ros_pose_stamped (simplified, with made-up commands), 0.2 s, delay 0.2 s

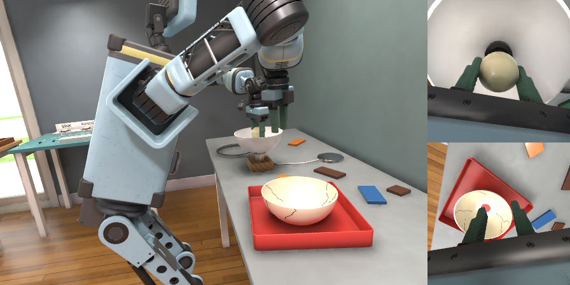R 412 -185 245, 1 1 -100, 86 51 1, 40. L 462 108 153, 0 0 -100, -12 99 0, 55. Base. Camera 26 -936 438, 21 94 -26, 96 -25 -10
right_pose: {position: {x: 0.4117, y: -0.1855, z: 0.2452}, orientation: {x: 0.494, y: 0.869, z: 0.005, w: 0.001}}
right_gripper: {position: 0.0399}
left_pose: {position: {x: 0.4617, y: 0.1075, z: 0.1531}, orientation: {x: 0.062, y: -0.998, z: -0.002, w: 0.002}}
left_gripper: {position: 0.0551}
base: {forward: 0.0000, left: 0.0000, turn_left: 0.000}

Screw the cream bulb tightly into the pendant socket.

right_pose: {position: {x: 0.4115, y: -0.1855, z: 0.2452}, orientation: {x: 0.494, y: 0.869, z: 0.005, w: 0.001}}
left_pose: {position: {x: 0.4617, y: 0.1077, z: 0.1529}, orientation: {x: -0.351, y: -0.936, z: 0.002, w: 0.003}}
left_gripper: {position: 0.0512}
base: {forward: 0.0001, left: -0.0001, turn_left: 0.000}
